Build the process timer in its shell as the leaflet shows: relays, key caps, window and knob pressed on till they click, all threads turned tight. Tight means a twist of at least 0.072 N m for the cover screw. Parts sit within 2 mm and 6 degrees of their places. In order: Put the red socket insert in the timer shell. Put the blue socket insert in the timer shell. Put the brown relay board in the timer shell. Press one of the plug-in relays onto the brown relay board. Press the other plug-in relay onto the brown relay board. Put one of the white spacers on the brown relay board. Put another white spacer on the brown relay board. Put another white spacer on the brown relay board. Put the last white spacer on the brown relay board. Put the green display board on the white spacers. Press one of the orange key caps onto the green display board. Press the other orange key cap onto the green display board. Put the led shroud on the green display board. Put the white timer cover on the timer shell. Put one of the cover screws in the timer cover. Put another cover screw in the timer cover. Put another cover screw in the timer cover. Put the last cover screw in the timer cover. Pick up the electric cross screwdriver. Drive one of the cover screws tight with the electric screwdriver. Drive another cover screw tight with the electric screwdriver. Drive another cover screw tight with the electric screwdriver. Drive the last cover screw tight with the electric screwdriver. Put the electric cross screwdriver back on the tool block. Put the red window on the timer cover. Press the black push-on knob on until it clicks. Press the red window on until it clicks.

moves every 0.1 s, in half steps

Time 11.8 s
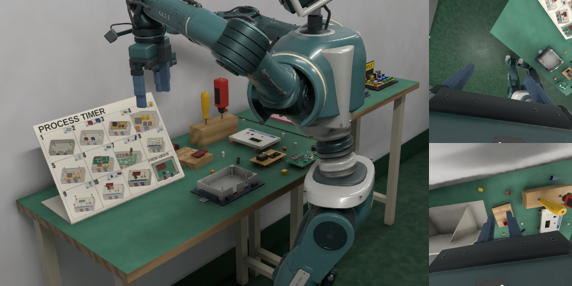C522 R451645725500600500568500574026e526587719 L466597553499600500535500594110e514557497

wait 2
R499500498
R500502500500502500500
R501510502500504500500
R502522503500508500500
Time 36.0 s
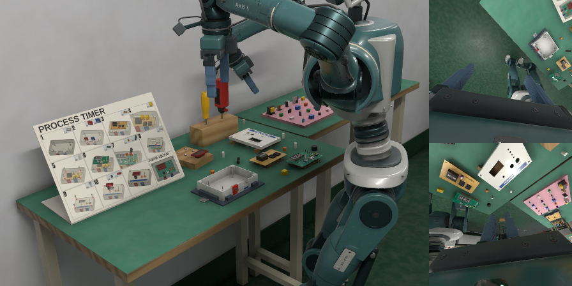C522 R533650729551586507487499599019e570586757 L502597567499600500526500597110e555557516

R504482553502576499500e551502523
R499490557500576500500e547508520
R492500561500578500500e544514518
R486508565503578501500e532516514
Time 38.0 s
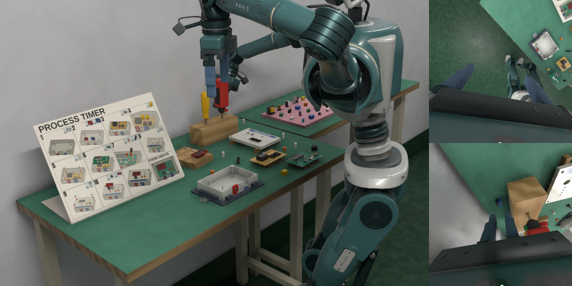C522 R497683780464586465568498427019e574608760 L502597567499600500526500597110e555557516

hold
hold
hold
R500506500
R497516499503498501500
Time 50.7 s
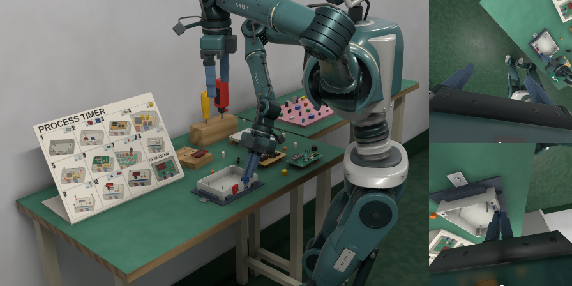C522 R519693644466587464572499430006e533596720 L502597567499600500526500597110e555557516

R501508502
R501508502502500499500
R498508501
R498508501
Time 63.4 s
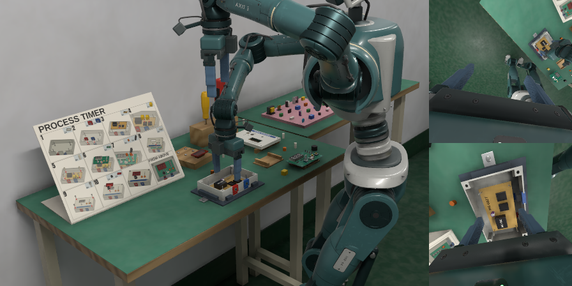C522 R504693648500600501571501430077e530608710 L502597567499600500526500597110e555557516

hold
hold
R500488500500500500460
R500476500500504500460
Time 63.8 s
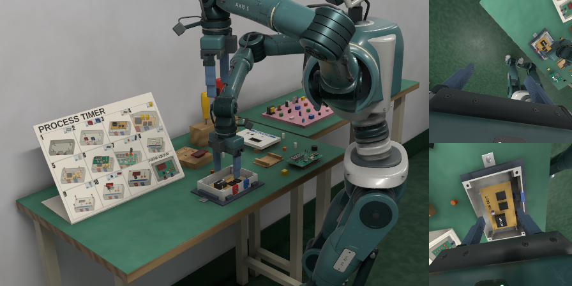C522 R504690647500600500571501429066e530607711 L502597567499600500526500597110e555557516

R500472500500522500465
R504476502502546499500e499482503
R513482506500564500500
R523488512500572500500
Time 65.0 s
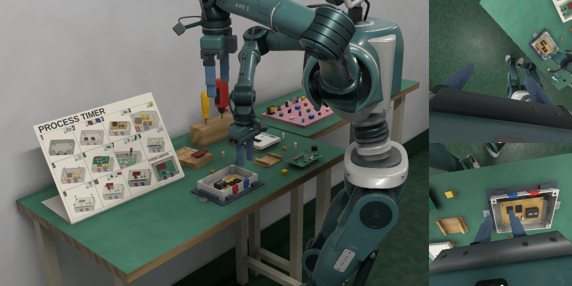C522 R520685654500600500431500427036e534605722 L502597567499600500526500597110e555557516

R531502512500578500500
R532502514500578500500e509504515
R532502514500578500500e510506517
R532502514500580500500
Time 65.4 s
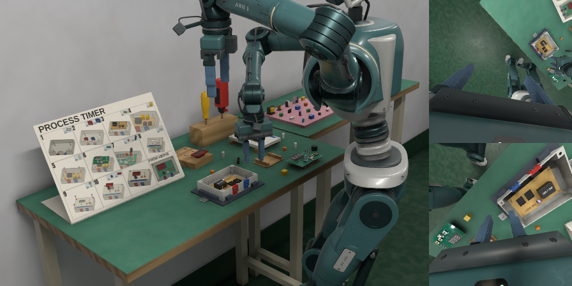C522 R526686657500600500402500478036e536606726 L502597567499600500526500597110e555557516

R532502514500578500500
R530500515500578500500
R529500513500578500500
R532502514500578500500
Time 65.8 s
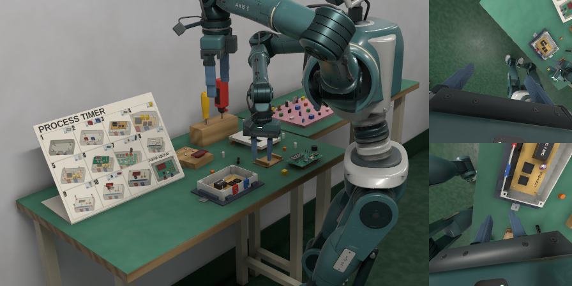C522 R533686660500600500407500536036e540611731 L502597567499600500526500597110e555557516

R532502514499578498500e517514520
R532502514499578498500
R532502514502578499500
R532502514502578499500
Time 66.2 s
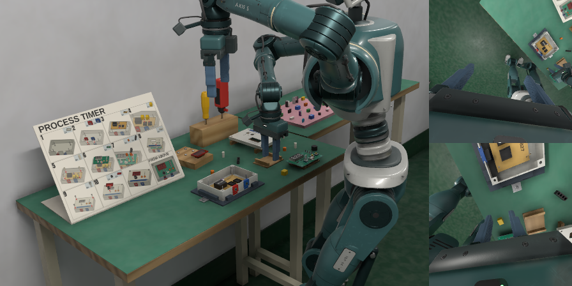C522 R540686663500600500442500582036e544615735 L502597567499600500526500597110e555557516

R529502513500578500500
R531504512500578500500
R532506514500578500500e524524516
R529508513500578500500e524524516
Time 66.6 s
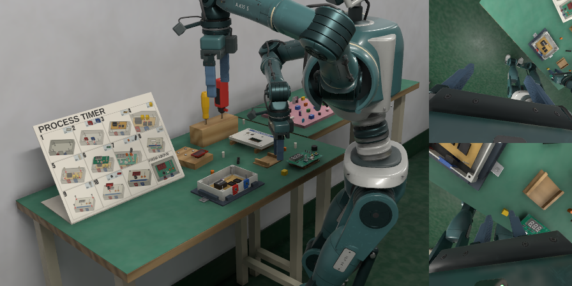C522 R547687666500600500497500600036e549621739 L502597567499600500526500597110e555557516

R528512511500578500500e527530514
R525516511500578500500e529534513
R517518509500570500500
R509520504500558500500
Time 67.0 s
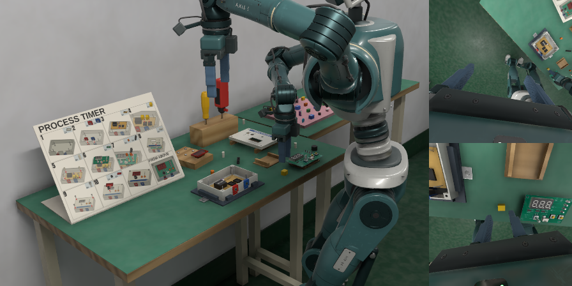C522 R551691668500600500550500587036e555627742 L502597567499600500526500597110e555557516

R503516501500540500500
R502512499500524500500
hold
R500502500500502500500
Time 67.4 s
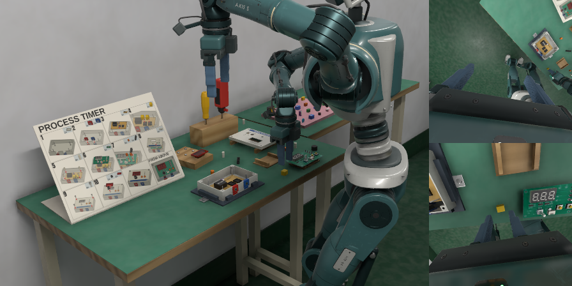C522 R552693668500600500563500578036e557631742 L502597567499600500526500597110e555557516

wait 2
R498508501
R498518504
R498530504
R498538504500502500500
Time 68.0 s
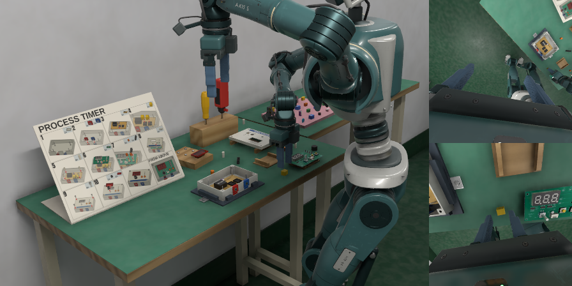C522 R551697669500600500563500578036e558632742 L502597567499600500526500597110e555557516

R499534503
R498524501
R500512500
R500504500
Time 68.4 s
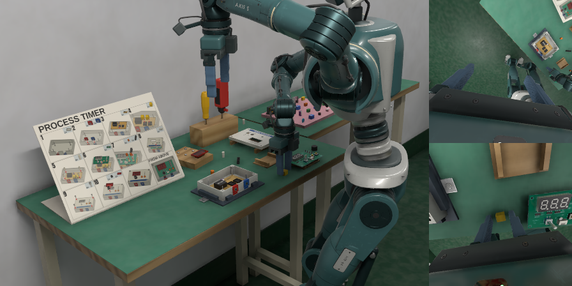C522 R551702669500600501563500577036e560635742 L502597567499600500526500597110e555557516

hold
R500500500
R500500500500500500464
hold
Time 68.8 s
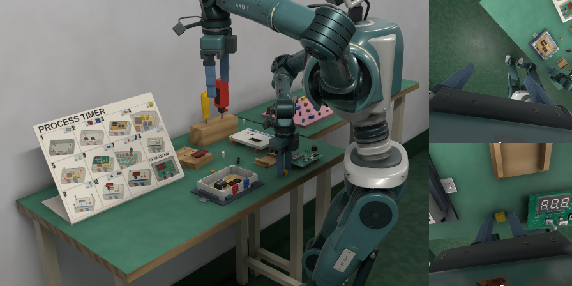C522 R551702669500600501563500577029e560635742 L502597567499600500526500597110e555557516

hold
hold
hold
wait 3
R500498500
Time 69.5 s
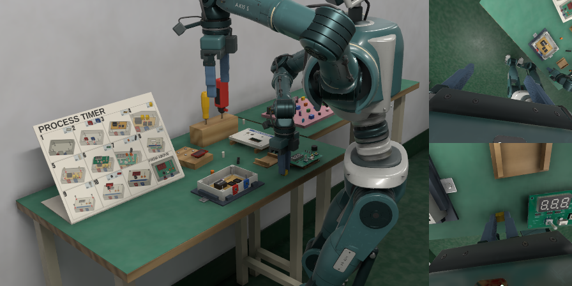C522 R551702669500600501563500577018e560635742 L502597567499600500526500597110e555557516

R500494500e494490501
R499486498500498500500
R495476496500486500500
R486468492500470500500
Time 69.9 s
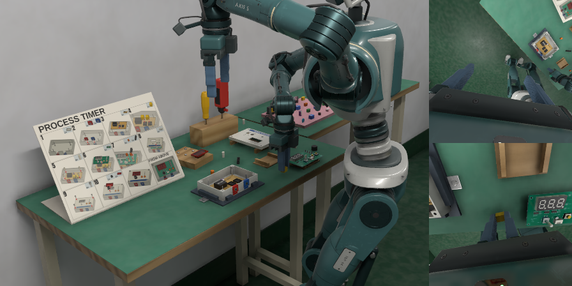C522 R550698668500600500557500582018e558632742 L502597567499600500526500597110e555557516

R461468482500452500500
R437472470500440500500
R421480462500432500500
R416486457500428500500
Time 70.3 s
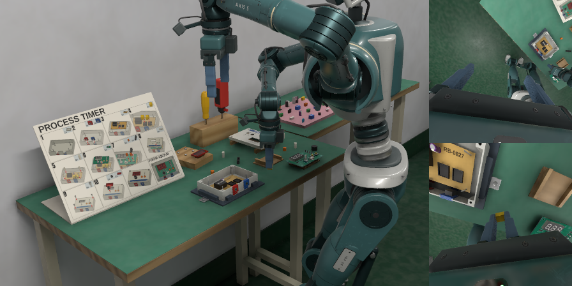C522 R536693662500600500515500599018e548626736 L502597567499600500526500597110e555557516

R413488457500426500500e446466446
R413488457500426500500e451466446
R413492457499426503500e459474443
R416496457499426503500
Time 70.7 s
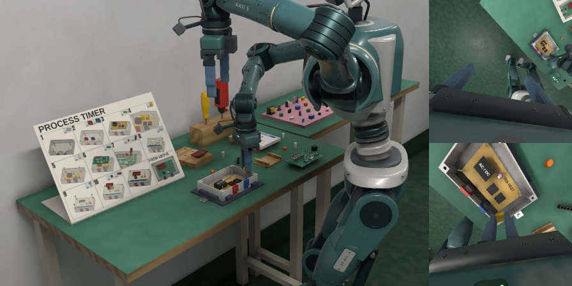C522 R517691652500600500460500592018e538619723 L502597567499600500526500597110e555557516

R427506465499434503500
R446518472498446501500
R470522485500464500500
R490520495501478502500
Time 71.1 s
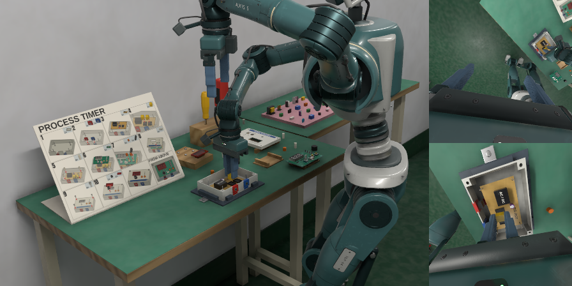C522 R507694647500600500431500573018e534619714 L502597567499600500526500597110e555557516

R500514500501488502500
R501506502500496500500
R500500500
hold
hold
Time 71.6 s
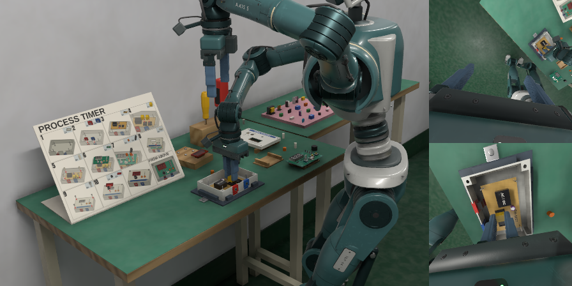C522 R507696647500600500429500570018e534620714 L502597567499600500526500597110e555557516

R500502500
R500506500498500501500
R500508500
R500508500
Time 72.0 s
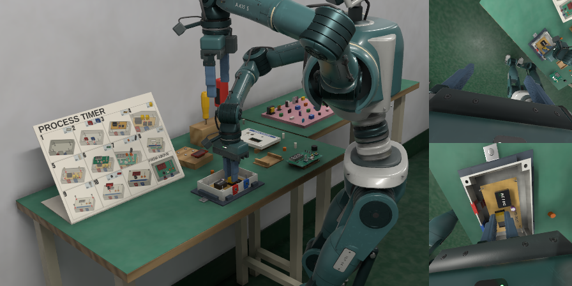C522 R507697647499600499429500570018e534620714 L502597567499600500526500597110e555557516

R502506499
R502504499
R502504499
R502506499
R500506500
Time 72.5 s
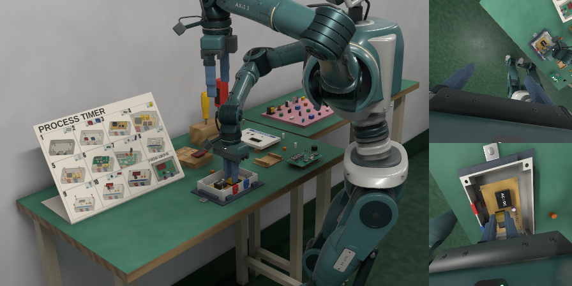C522 R507697647499600500429500570018e534621714 L502597567499600500526500597110e555557516

R499506503
hold
hold
R498504501
R499504498
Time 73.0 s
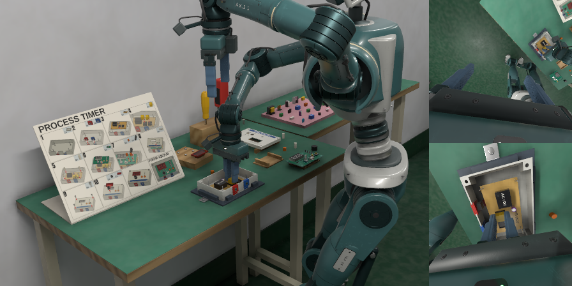C522 R507698647499600499429500570018e534621714 L502597567499600500526500597110e555557516

hold
hold
R501502502
R500504504
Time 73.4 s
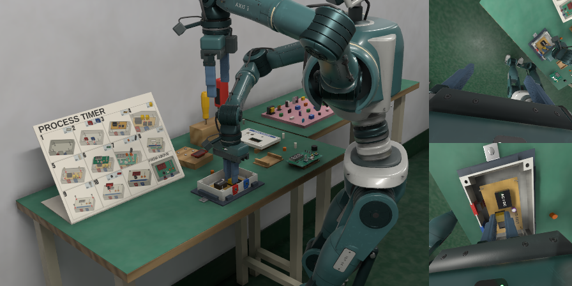C522 R507698647499600499429500570018e534621714 L502597567499600500526500597110e555557516

hold
R501504502
R500504500
R499504498
hold
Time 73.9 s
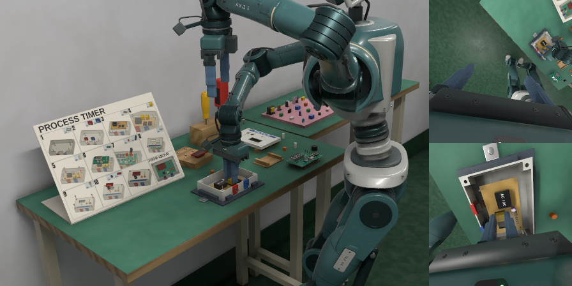C522 R507698647499600500429500570018e534621714 L502597567499600500526500597110e555557516

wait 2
R500508500
R500514500
R500520500
R500524500
R500528500
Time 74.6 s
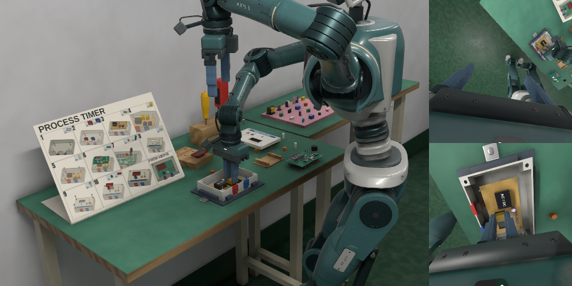C522 R507698647499600500429499570018e534622714 L503597567499600500526500597110e555557516

hold
R500528500
hold
hold
R497502499
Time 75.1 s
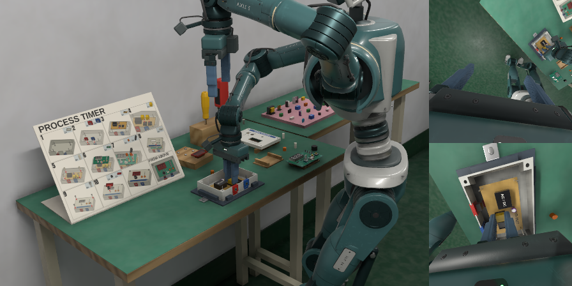C522 R507698647499600500429499570018e534622713 L503597567499600500526500597110e555557516

hold
hold
hold
R500500500
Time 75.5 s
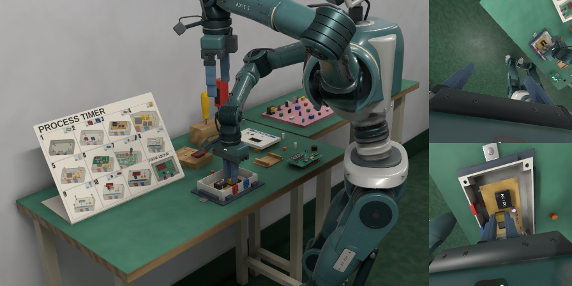C522 R507698647499600500429500570018e534622714 L502597567499600500526500597110e555557516

hold
hold
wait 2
R500500500500500500510
R500500500500500500506
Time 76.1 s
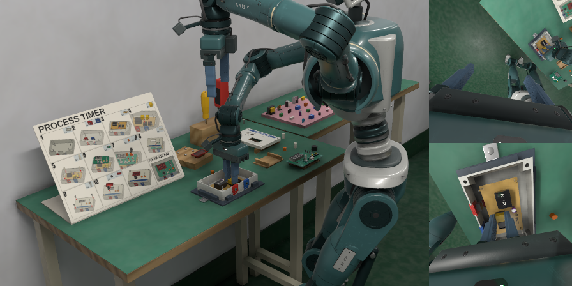C522 R507698647499600499429500570023e534622714 L502597567499600500526500597110e555557516

hold
hold
hold
hold
R500504500
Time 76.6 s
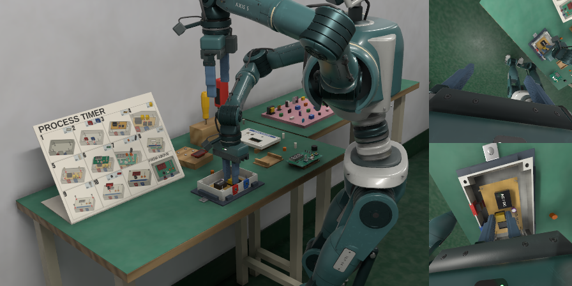C522 R507698647499600499429500570024e534622714 L502597567499600500526500597110e555557516

R500512500
R500506500
R500484500
R500462500
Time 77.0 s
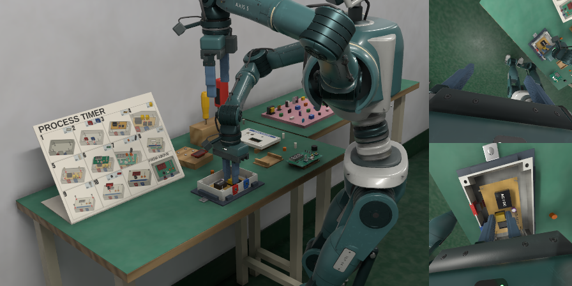C522 R507697647499600499429500570024e534622714 L502597567499600500526500597110e555557516

R500450500
R500446500
R500446500
R499456503
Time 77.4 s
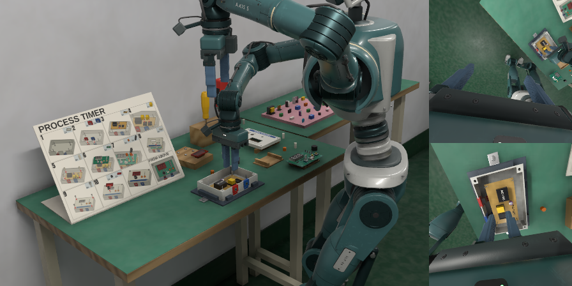C522 R507685647499600499429500570024e533616716 L502597567499600500526500597110e555557516

R500470500
R500484500
R500494500
hold
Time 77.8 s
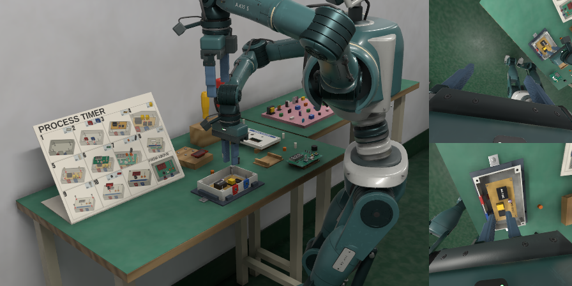C522 R507682647499600499429500570024e533614717 L502597567499600500526500597110e555557516

hold
B500502505
B501508520
B501516537
B502521548
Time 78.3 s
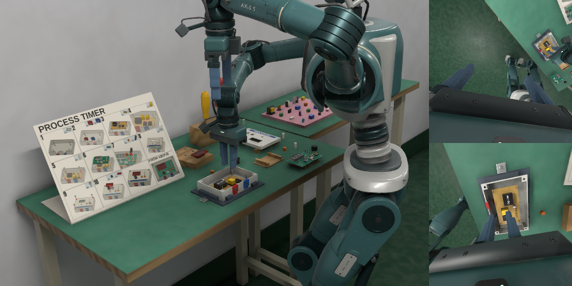C522 R505682639499600499425500566024e527614709 L505597559499600500520501598110e561557510

B502521547
B501516536
B500508518
B503503511
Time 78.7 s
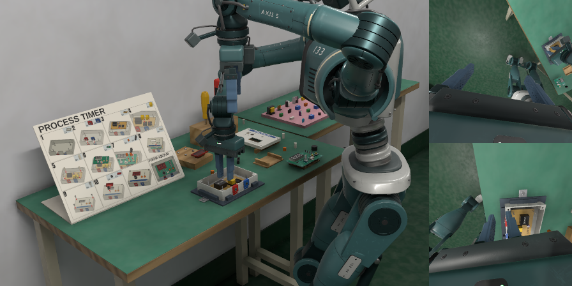C522 R503682621499600499418500558024e517614694 L511597541499600500509500600110e572557500

B508505521
B513511539
B517516554
B520519563
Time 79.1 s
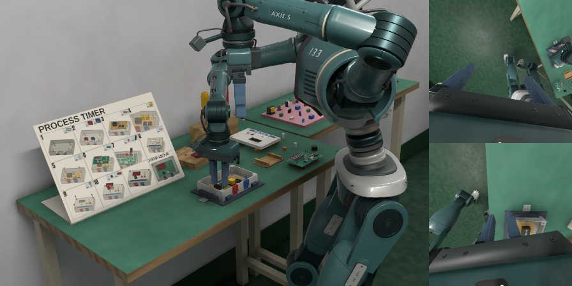C522 R498682608499600499413500549024e504614681 L514597529499600500499500600110e579557494

B521520567
B520519564
B517516557
B514513545
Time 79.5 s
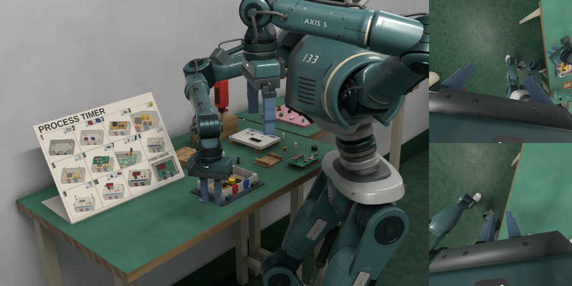C522 R493682581500600499405500531024e485614655 L524597507499600500480500598110e595557485

R501500502500500500500 B509508529
B504503512
hold
hold
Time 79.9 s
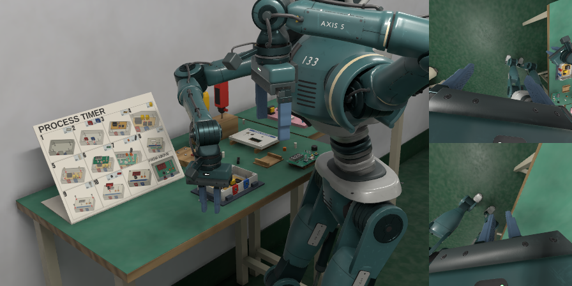C522 R493682573500600499403500526024e481614646 L528597501499600500474500597110e600557483

R497494511500504500512 B500500501
R491488524500512500500
R483478545500522500500
R476468568500530500500
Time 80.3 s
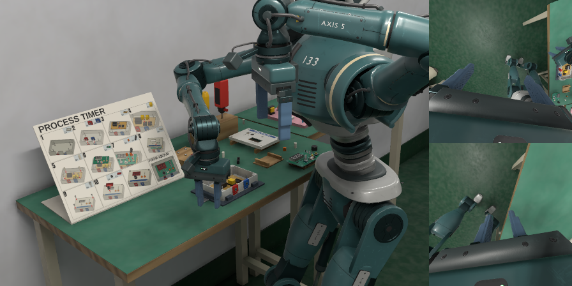C522 R491680579500600499406500534036e480613652 L528597501499600500474500597110e600557483

R470460586500536500500
R466454595502542499500
R467452600502544499500e511470603
R467452600500546500500e519466601
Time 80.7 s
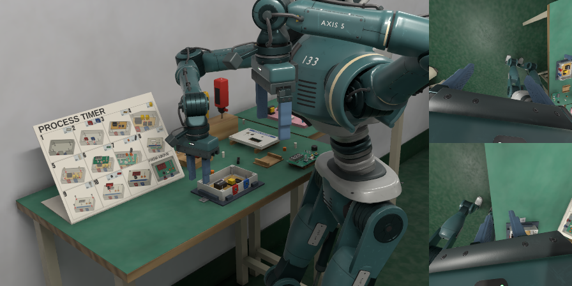C522 R484670599499600499421500561036e481608673 L528597501499600500474500597110e600557483

R467452600500546500500e527466598
R467454600502544499500
R467454600502544499500
R467452600502544499500
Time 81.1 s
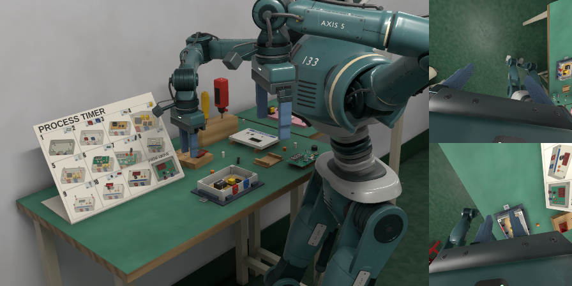C522 R477660621499600499446500584036e488602695 L528597501499600500474500597110e600557483

R465452601502544499500
R464452599502546499500
R466454598500548500500
R467454600500550500500
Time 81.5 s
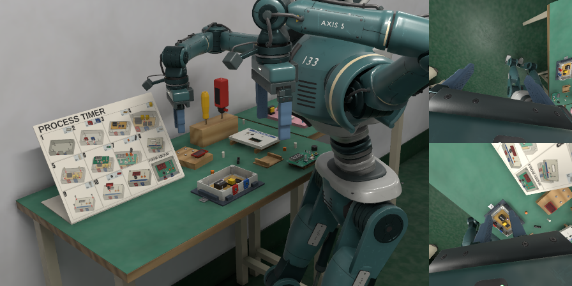C522 R470649643500600499478501598036e500598711 L528597501499600500474500597110e600557483

R465452601502552499500e552482548
R464452599502552499500
R466454598502552499500
R467454600502552499500
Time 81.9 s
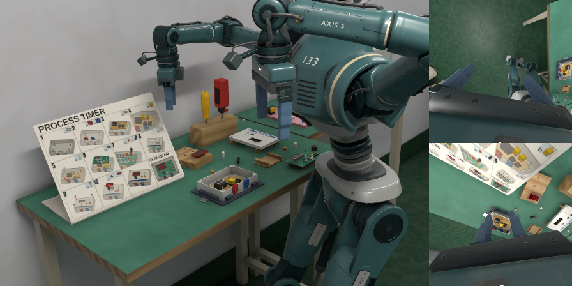C522 R462639664500600499518501598036e511596720 L528597501499600500474500597110e600557483

R465452601501550502500
R464454599501550502500
R465460601502552499500
R464468603502550499500
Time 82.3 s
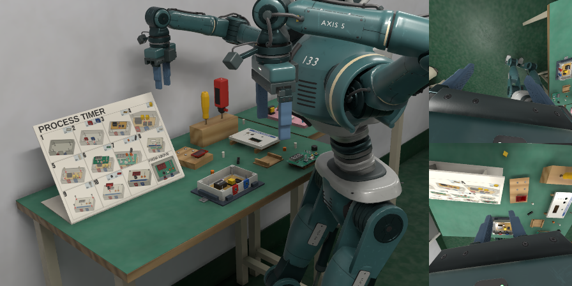C522 R455629687500600499554500584036e516595724 L528597501499600500474500597110e600557483

R462484607501538502500
R462502607501524502500
R463526604502518499500
R465546596502514499500e501498497
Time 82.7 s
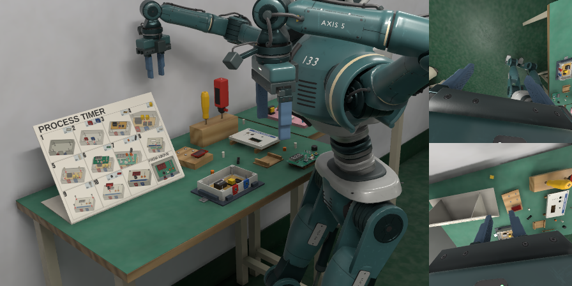C522 R448629710500600499572500570036e517595724 L528597501499600500474500597110e600557483

R473572579503510501500e504504502
R482592560501508502500
R490608537501506502500
R494614520501506502500
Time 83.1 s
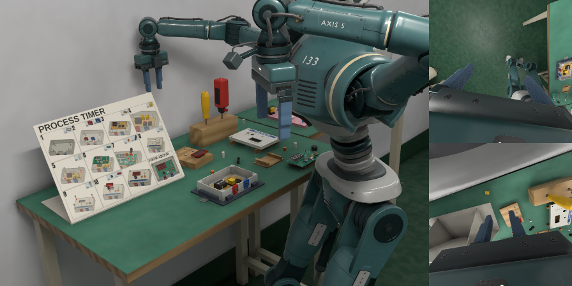C522 R444647723500600499576500564036e518598725 L528597501499600500474500597110e600557483

R498618513501506502500
R500616512501504502500
R500616512500504500500
R497614507500506500500
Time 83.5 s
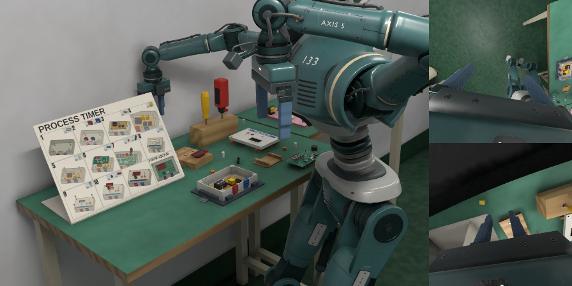C522 R443672726500600500579500561036e516603724 L528597501499600500474500597110e600557483

R481608493500512500500
R462594476500518500500e444536454
R447562459501528502500e435530446
R439528450501532502500e444520443
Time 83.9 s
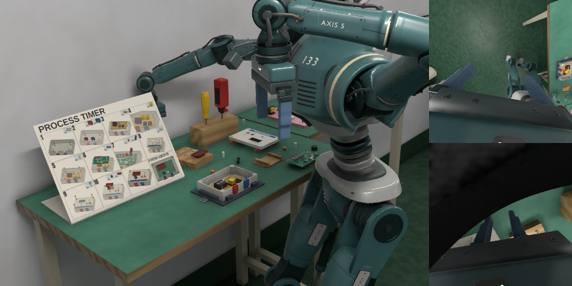C522 R436692722501600500587500550036e505610715 L528597501499600500474500597110e600557483

R452508459501526502500
R471502475500516500500
R487500489500508500500
hold
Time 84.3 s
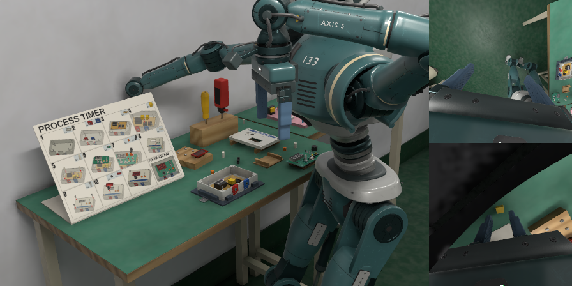C522 R429693716500600500593500537036e498613707 L528597501499600500474500597110e600557483

hold
R501506502
R499516503
R498530504
